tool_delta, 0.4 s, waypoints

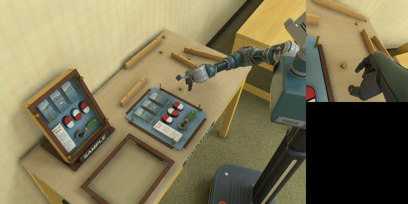R 198 1233 1129, -1 100 2, -15 -2 99, 21, tips 15 22 125, 15 72 126, 7 43 74, -10 40 66, -21 39 60. Base. Camera 1326, 0 77 63, 100 0 0

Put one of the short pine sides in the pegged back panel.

R468635502501499559500t500500500i500500500m500500500r500500500l500500500 B500500500
